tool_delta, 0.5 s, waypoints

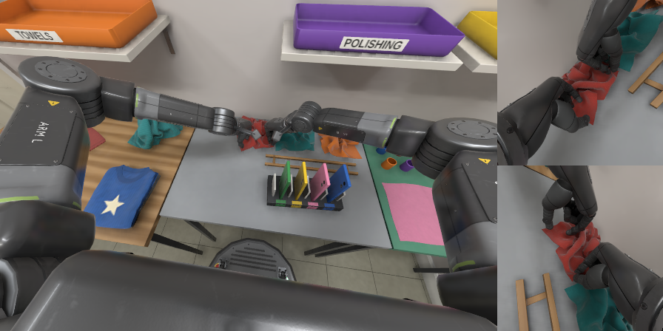R 91 538 453, 0 100 0, -64 0 77, 0, tips 14 38 125, 17 51 126, 6 45 63, -10 43 56, -22 42 51. L -21 528 448, 1 100 2, -43 2 -90, 18, tips 15 -23 124, 15 -70 125, 6 -43 74, -10 -40 66, -21 -39 60. Base. Head 8 54. Camera 555, -1 85 53, 100 1 0

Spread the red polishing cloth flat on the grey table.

R500499503500500500500t502517494i503482493m500500500r500500500l500500500 L501501512501500497500t500500500i501500500m500500500r500500500l500500500 B500500500 E500500
